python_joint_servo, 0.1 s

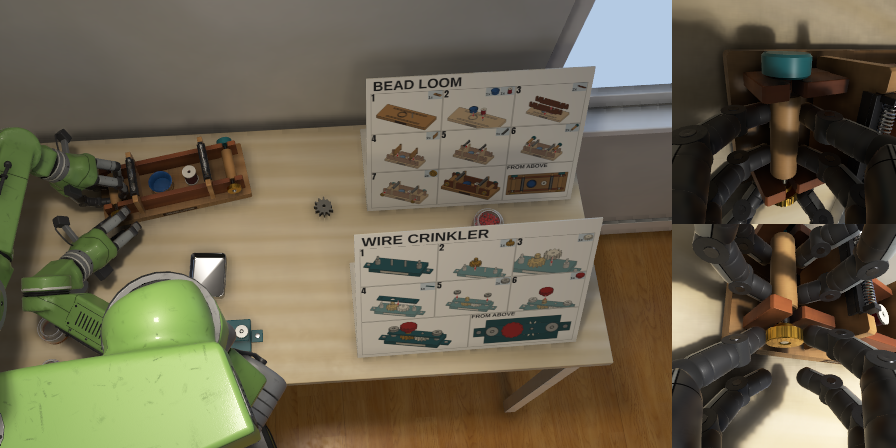R joints -37 -25 54 59 -23 -98 157, 502 -132 38, 57 -56 -60, -13 -78 61, 25, tips 18 -20 147, 18 21 147, -18 17 146, -18 -18 146. L joints -24 34 33 17 54 -93 128, 575 -140 47, -7 -43 -90, -16 -88 44, 15, tips 19 16 145, 18 -15 145, -18 -15 145, -18 16 145. Torso joints 732. Base. Camera -194 -292 1469, 34 -15 -93, -40 -91 0
right.servo_j([-0.641, -0.439, 0.949, 1.023, -0.409, -1.713, 2.743])
right.gripper.move(0.025)
right.move_thumb(0.018, -0.020, 0.147)
right.move_index(0.018, 0.021, 0.147)
right.move_middle(-0.018, 0.017, 0.146)
right.move_ring(-0.018, -0.018, 0.146)
left.servo_j([-0.420, 0.590, 0.568, 0.302, 0.937, -1.625, 2.229])
left.gripper.move(0.015)
left.move_thumb(0.019, 0.016, 0.145)
left.move_index(0.018, -0.015, 0.145)
left.move_middle(-0.018, -0.015, 0.145)
left.move_ring(-0.018, 0.016, 0.145)
torso.move(0.732)
base.move(0.000, 0.000, 0.000)

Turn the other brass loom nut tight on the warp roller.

right.servo_j([-0.606, -0.493, 0.973, 1.084, -0.362, -1.646, 2.728])
right.gripper.move(0.007)
right.move_thumb(0.018, -0.005, 0.141)
right.move_index(0.018, 0.000, 0.139)
right.move_middle(-0.018, 0.002, 0.140)
right.move_ring(-0.018, -0.003, 0.140)
left.servo_j([-0.408, 0.583, 0.558, 0.305, 0.965, -1.612, 2.201])
left.gripper.move(0.001)
left.move_thumb(0.018, -0.003, 0.136)
left.move_index(0.018, 0.012, 0.132)
left.move_middle(-0.018, 0.012, 0.132)
left.move_ring(-0.018, -0.016, 0.128)
